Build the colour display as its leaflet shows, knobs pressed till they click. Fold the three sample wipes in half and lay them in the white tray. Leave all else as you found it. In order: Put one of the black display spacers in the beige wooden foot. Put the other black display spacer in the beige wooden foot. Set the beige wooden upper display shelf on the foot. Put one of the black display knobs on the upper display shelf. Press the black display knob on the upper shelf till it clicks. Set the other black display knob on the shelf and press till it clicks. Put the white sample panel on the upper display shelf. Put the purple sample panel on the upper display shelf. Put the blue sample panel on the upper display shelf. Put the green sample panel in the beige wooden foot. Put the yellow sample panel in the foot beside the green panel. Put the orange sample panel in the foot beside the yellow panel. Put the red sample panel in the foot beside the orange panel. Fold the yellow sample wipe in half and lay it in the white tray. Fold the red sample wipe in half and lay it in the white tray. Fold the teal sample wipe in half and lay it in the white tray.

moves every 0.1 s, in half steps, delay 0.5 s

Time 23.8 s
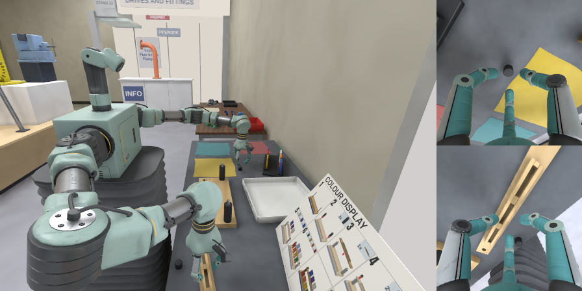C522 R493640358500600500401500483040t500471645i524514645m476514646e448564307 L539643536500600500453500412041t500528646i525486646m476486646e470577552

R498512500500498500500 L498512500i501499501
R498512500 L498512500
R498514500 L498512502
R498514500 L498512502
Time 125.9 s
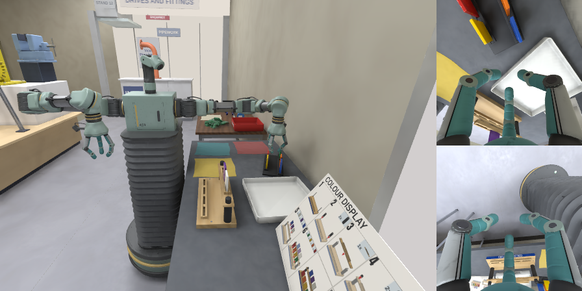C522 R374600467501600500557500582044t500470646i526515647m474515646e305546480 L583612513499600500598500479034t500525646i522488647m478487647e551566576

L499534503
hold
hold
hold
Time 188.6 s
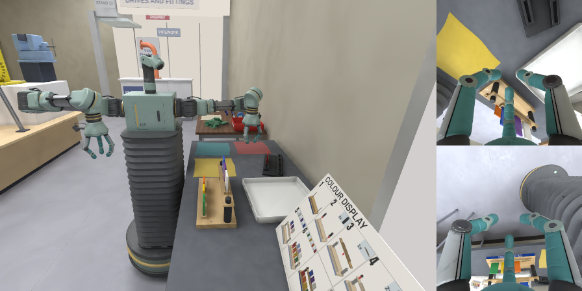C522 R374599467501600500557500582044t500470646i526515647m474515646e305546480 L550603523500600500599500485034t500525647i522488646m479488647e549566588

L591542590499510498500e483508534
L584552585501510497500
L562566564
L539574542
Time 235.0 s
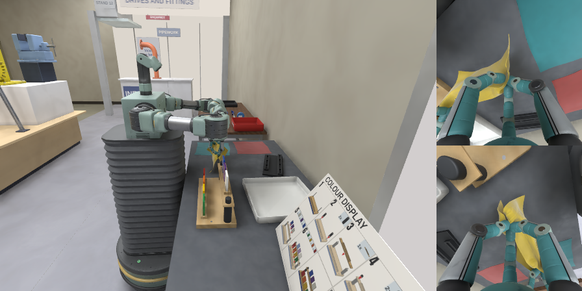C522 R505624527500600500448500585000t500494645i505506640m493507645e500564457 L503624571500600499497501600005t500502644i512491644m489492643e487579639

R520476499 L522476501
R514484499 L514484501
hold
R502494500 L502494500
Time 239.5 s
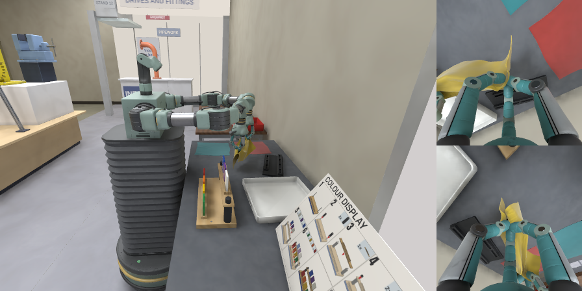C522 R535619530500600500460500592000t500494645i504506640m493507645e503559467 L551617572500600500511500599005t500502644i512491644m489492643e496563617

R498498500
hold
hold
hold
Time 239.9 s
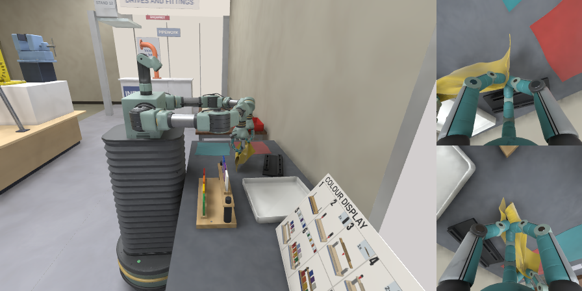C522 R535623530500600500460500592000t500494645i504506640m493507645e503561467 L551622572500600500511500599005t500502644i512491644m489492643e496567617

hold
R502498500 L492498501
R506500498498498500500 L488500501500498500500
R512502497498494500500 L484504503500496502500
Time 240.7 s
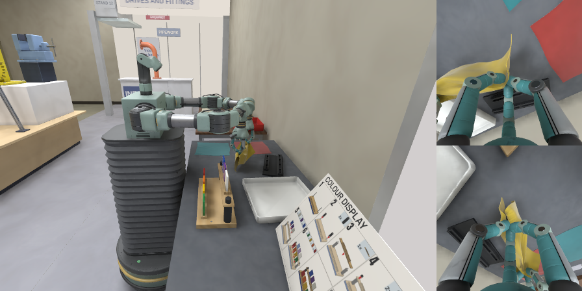C522 R536623530500600500460500592000t500494645i504506640m493507645e503561467 L551623572501600500511500599005t500502644i512491644m489492643e496568617

R522510498500492500500 L474510502500494502500
R522510499500492500500 L474512502500492502500
R522512501500490498500 L476512502500492500500
R520514503500490498500 L476512500500492500500
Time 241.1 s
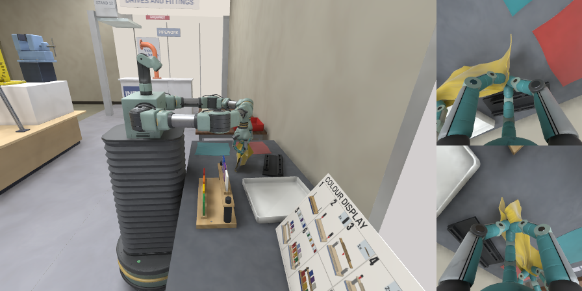C522 R539624529500600500457500590000t500494645i504506640m493507645e503561468 L548624572500600500508500600005t500502644i512491644m489492643e495569619

R520516503500488498500 L478512501500492500500
R518516503500490500500 L478514501500492500500
R518516505500490500500 L478514501500492500500
R518518505500490500500 L478514501500492500500
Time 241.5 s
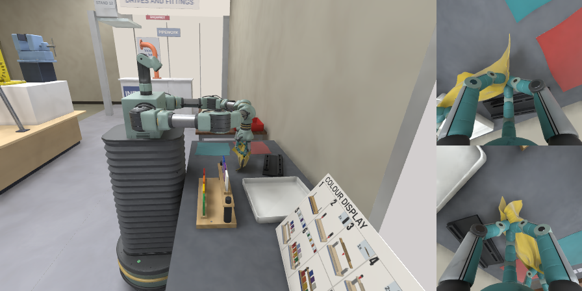C522 R543626529500600500452500588000t500494645i504506640m493507645e504562470 L544627573499600500504500600005t500502644i512491644m489492643e494571623

R518518505500490500500 L478514501500492500500
R516516503500490500500 L478514501500492500500
R516516503500492498500 L478514501500494500500
R516514503500492498500 L478512501500494500500
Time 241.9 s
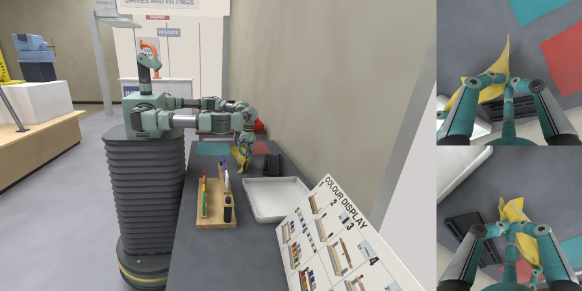C522 R546629529500600500447500585000t500494645i504506640m493507645e504563472 L541629573500600500500500600005t500502644i512491644m489492643e494573624

R514514505 L482510501500494500500
R510510503500494500500 L484508501
R506506502 L488506501500496500500
hold
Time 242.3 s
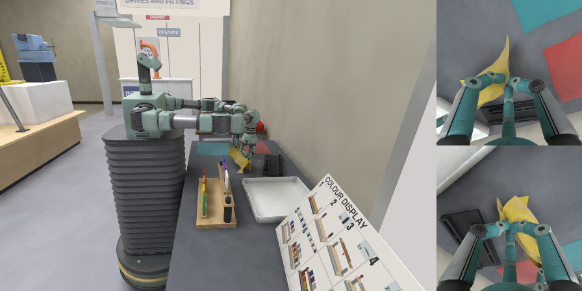C522 R549632530500600500443500582000t500494645i505506640m493507645e505565475 L538632573500600500496500600005t500502644i512491644m489492643e493575626

R500500500 L494500500
hold
R498498500
hold
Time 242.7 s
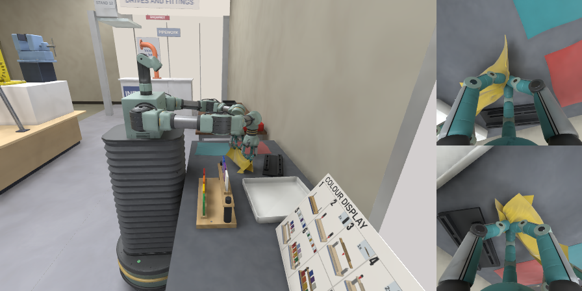C522 R552635531500600500440500580000t500494645i505506640m493507645e505567478 L536634573500600500493500600005t500502644i512491644m489492643e492578628

hold
hold
R502500500500500498500 L504502500
R510502501500500496500 L510506501
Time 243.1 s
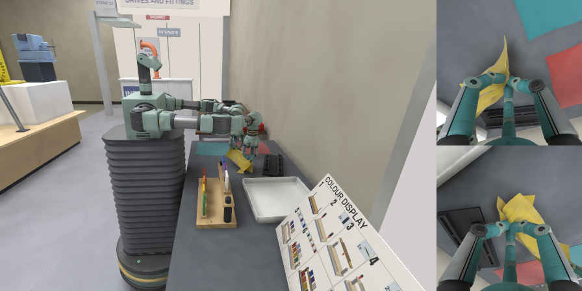C522 R552635531500600500439500580000t500494645i505506640m493507645e505567479 L535634573500600500492500600005t500502644i512491644m489492643e492578629

R518506501501500492500 L518512501
R526510502501500488500 L524516502
R530512502501500486500 L528520502
R534514502499500486500 L530522502500500498500
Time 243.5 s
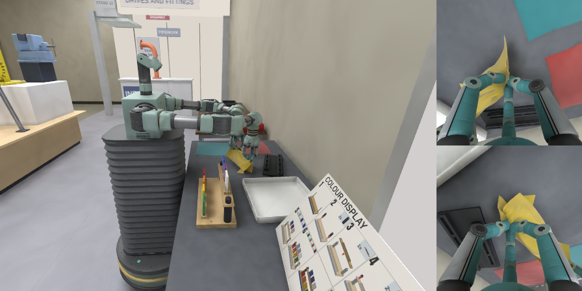C522 R553635531500600500439500580000t500494645i505506640m493507645e505567479 L535634573499600500492500600005t500502644i512491644m489492643e492578629

R534516502499500486500 L532524504
R532516502501500486500 L530524504
R532518502501500486500 L530524504
R532518502501500486500 L528526504
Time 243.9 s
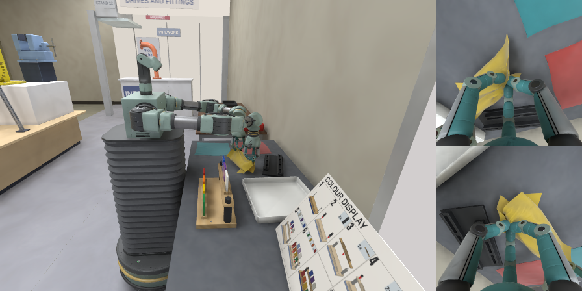C522 R556636531504600500439503580000t500494645i505506640m493507645e505568480 L538637573499600500492500600005t500502644i512491644m489492643e492579627

R530522502501500488500 L528526504
R526524504501500488500 L526528504
R524522504501500488500 L524524504
R520520503501500490500 L520522503
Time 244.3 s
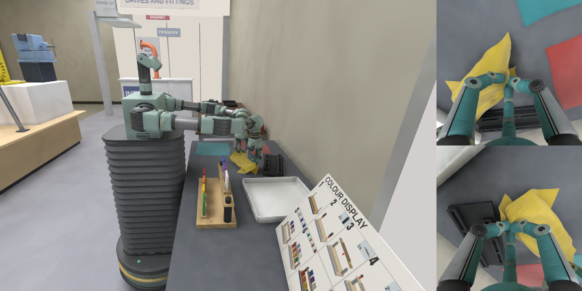C522 R563640532513599500440507580000t500494645i505506640m493507645e505571482 L544641574500600500492500600005t500502644i512491644m489492643e493581623

R514516501499500492500 L514516501
R510512501498500494500 L510512501
hold
L502502502
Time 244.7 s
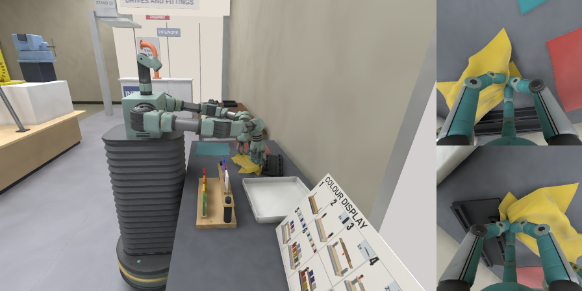C522 R568644532519598501440511580000t500494645i505506640m493507645e505574484 L549646575500600500492500600005t500502644i512491644m489492643e494583619

hold
hold
hold
hold
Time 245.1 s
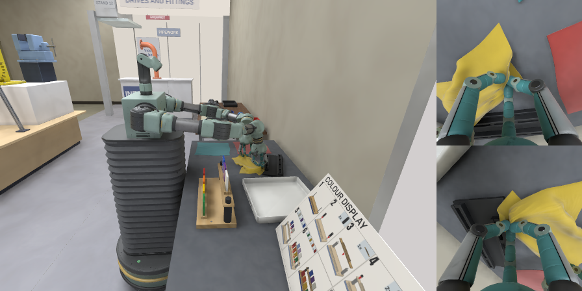C522 R571646533522597500441513580000t500494645i505506640m493507645e505576486 L552649575500600500492500600005t500502644i512491644m489492643e494584617

hold
R496496498
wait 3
Ri492492494
Rt500507495i498495498m512490491 Lt500495496i490507494m509507494
Rt500490500i511503504m495499499 Lt500513501i502500500m496500500
Rt500479502i519508506m484506502 Lt500525503i511495503m487494503
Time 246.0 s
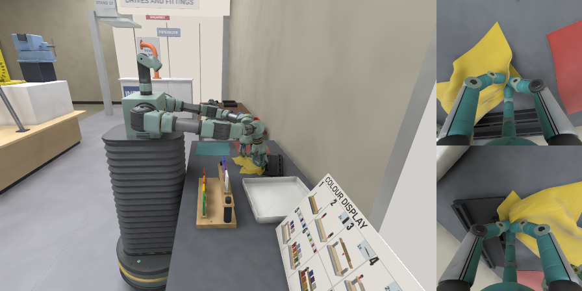C522 R571646533523597500441514580000t500494645i505506640m493507645e505576486 L552649575500600500492500600005t500502644i512491644m489492643e494584616

Rt500479502i520509506m480509503 Lt500526503i514492504m485492504
Rt500486501i513506503m486508502 Lt500516501i511494502
Rt500495500i505503501 Lt500505500m495497501
Li501499500m499499500
Rt500501500
Rt500501500
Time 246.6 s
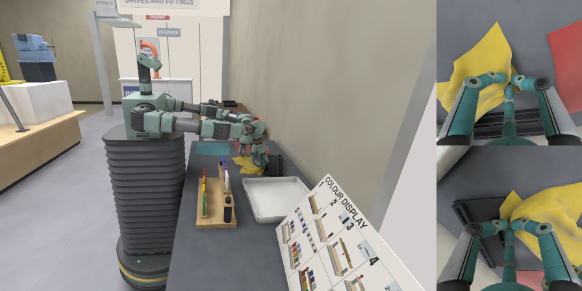C522 R571646533523597500441514580014t500484645i513508644m488507644e505576486 L552649575500600500492500600016t500514645i515491644m485492644e494584616

R496496500
L496496498
hold
R496496500
L498494500
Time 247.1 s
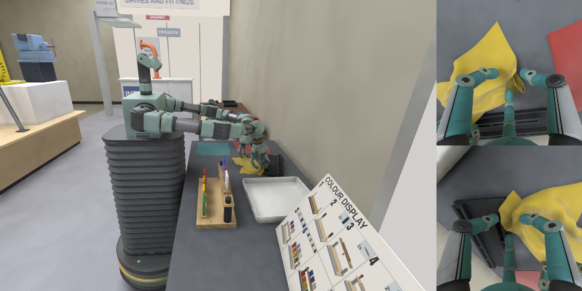C522 R571646533523597500441514580042t500471647i525515647m475515646e505576486 L552649575500600500492500600043t500529647i525485647m475485647e494584616

R496496500
hold
hold
R496494500
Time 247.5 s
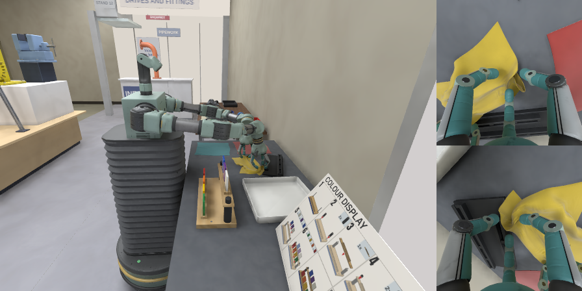C522 R571646533523597500441514580042t500471646i525515647m475515646e505576486 L552649575500600500492500600043t500529647i525485647m475485647e494584616

hold
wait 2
R496484498500496500500t500495500i504502500m496502500 L496484500500502500500t500504500i504498500m496498500
R494470498500492502500t500487500i512506500m489506500 L494470500500506500500t500512500i511494500m489494500
R488448495500488504500t500482500i516509500m485509500 L492450499500510500500t500518500i516491500m484491500
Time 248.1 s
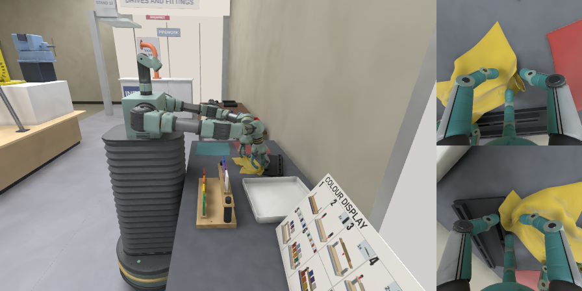C522 R570646533523597500441514580042t500471646i525515647m475515646e505576486 L552648575500600500492500600043t500529647i525485647m475485647e494584616

R482436495498484506500 L488438499500512500500m488493500e504470506
R474440492497478508500m493504500 L478438497500518500500e501474512
R467454490495474508500 L468450494500522500500
R463474489495468510500 L464466492500528500500
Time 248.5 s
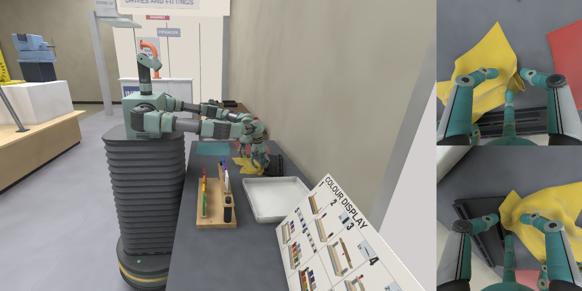C522 R570645533523597500440514579047t500468647i527516647m473516646e505576485 L552648575500600500492500600047t500532647i527484647m473484647e494584616

R463488489495466512500 L465480490500532500500
R459498489497464512500 L461492489500536500500
R455504489497462512500 L457500487500538500500
R451508487497462512500 L453502487500538500500
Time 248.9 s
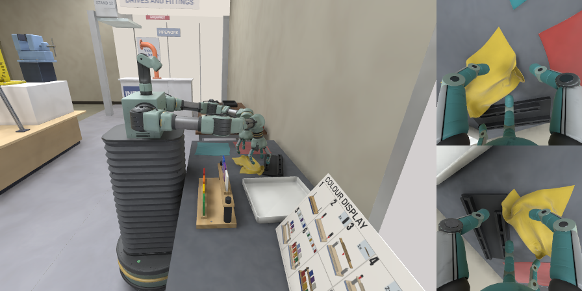C522 R568636532519598501433512573078t500453647i541524647m459524646e505570483 L550639575500600500500500600079t500548647i541476647m459477647e495579618

R451508487495462512500 L449504486500538500500
R449508486495462512500 L449504486500538500500
R449508486495462512500 L449504486500538500500
R453508487497466512500 L455502489500534500500
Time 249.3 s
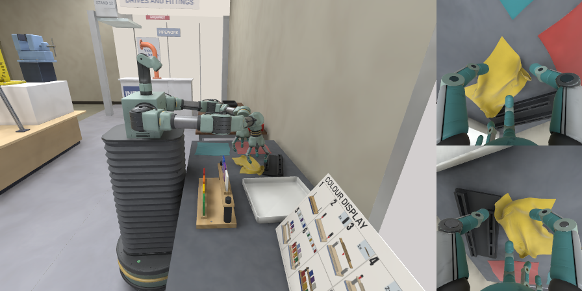C522 R561635530512599502418509557079t500452647i541524647m459524646e505567478 L544636573500600500520500598080t500548647i541476647m459477647e494578623

R459506489497470510500 L459502489500530502500
R466504492497476508500 L466502492500524502500
R474502494498482506500 L474500494500518500500
R482500497500488504500 L484498497
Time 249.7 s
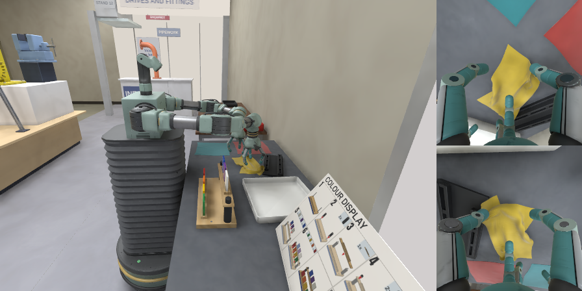C522 R554637528506600502408505538079t500452647i541524647m459524646e504566474 L536637571501600500540500592080t500548647i541476647m459477647e492578626

R490500499500494502500 L490498497500506500500
hold
hold
hold
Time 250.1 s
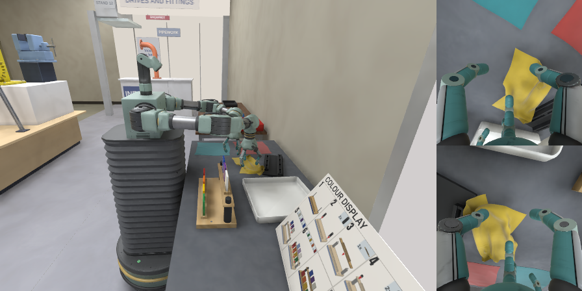C522 R548638526501600501403501524079t500452647i541524647m459524646e504566471 L531638569500600500553500585080t500548647i541476647m459477647e492578628

hold
R498502502500498500500t500502500i498499500m502499500 L498502500500494500500t500498500i497502500m503502500
R498510506500494500500t500509499i489494499m511494499 L498508500500488500500t500491499i489507498m511506498
R499520510498490500500t500502500i497498500m503498500 L496516498500480500500t500497500i496503500m504502500
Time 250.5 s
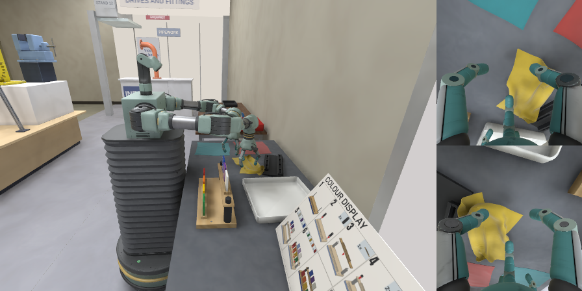C522 R547638526500600501402500521079t500452647i541524647m459524646e504566471 L530638569500600500555500583080t500548647i541476647m459477647e492578628

R499528512498488500500t500510499i488493498m512493498 L496524498500476500500i501499500m498499500
R501532512498488498500t500498500i503502500m497502500 L496528496500472500500
R499534510500488498500m496502501 L496530498500472498500m497498500
R499532508 L496532498500480498500
R498530504 L496532498
